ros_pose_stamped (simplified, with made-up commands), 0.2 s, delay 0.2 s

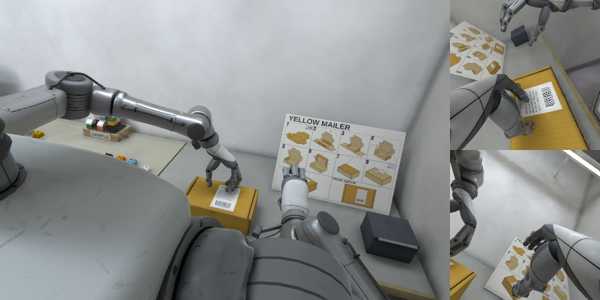R 589 -252 968, 84 9 -54, 54 1 84, 85, tips 10 1 134, 25 102 136, 6 101 136, -12 102 132. L 623 -41 897, -15 14 -98, -27 95 18, 51, tips 14 -22 134, 25 -80 135, 10 -99 137, -11 -81 132. Base. Camera -45 -213 1437, 84 20 -50, 26 -96 6
right_pose: {position: {x: 0.5893, y: -0.2516, z: 0.9676}, orientation: {x: 0.603, y: 0.639, z: 0.364, w: 0.311}}
right_gripper: {position: 0.0847}
right_thumb: {thumb_x: 0.0104, thumb_y: 0.0007, thumb_z: 0.1343}
right_index: {index_x: 0.0250, index_y: 0.1019, index_z: 0.1357}
right_middle: {middle_x: 0.0065, middle_y: 0.1012, middle_z: 0.1357}
right_ring: {ring_x: -0.0116, ring_y: 0.1019, ring_z: 0.1317}
left_pose: {position: {x: 0.6231, y: -0.0414, z: 0.8972}, orientation: {x: 0.142, y: -0.985, z: -0.081, w: 0.062}}
left_gripper: {position: 0.0512}
left_thumb: {thumb_x: 0.0139, thumb_y: -0.0220, thumb_z: 0.1339}
left_index: {index_x: 0.0251, index_y: -0.0801, index_z: 0.1352}
left_middle: {middle_x: 0.0099, middle_y: -0.0987, middle_z: 0.1370}
left_ring: {ring_x: -0.0110, ring_y: -0.0811, ring_z: 0.1318}
base: {forward: 0.0000, left: 0.0000, turn_left: 0.000}

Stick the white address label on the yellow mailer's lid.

right_pose: {position: {x: 0.5997, y: -0.2726, z: 0.9699}, orientation: {x: 0.603, y: 0.638, z: 0.362, w: 0.312}}
right_gripper: {position: 0.1037}
right_thumb: {thumb_x: 0.0091, thumb_y: -0.0103, thumb_z: 0.1333}
right_index: {index_x: 0.0251, index_y: 0.1124, index_z: 0.1348}
right_middle: {middle_x: 0.0063, middle_y: 0.1130, middle_z: 0.1357}
right_ring: {ring_x: -0.0116, ring_y: 0.1128, ring_z: 0.1317}
left_pose: {position: {x: 0.5864, y: -0.0228, z: 0.8843}, orientation: {x: 0.146, y: -0.982, z: -0.095, w: 0.069}}
left_gripper: {position: 0.0465}
left_thumb: {thumb_x: 0.0141, thumb_y: -0.0222, thumb_z: 0.1341}
left_index: {index_x: 0.0251, index_y: -0.0800, index_z: 0.1352}
left_middle: {middle_x: 0.0048, middle_y: -0.0873, middle_z: 0.1383}
left_ring: {ring_x: -0.0110, ring_y: -0.0808, ring_z: 0.1318}
base: {forward: 0.0003, left: 0.0001, turn_left: 0.001}
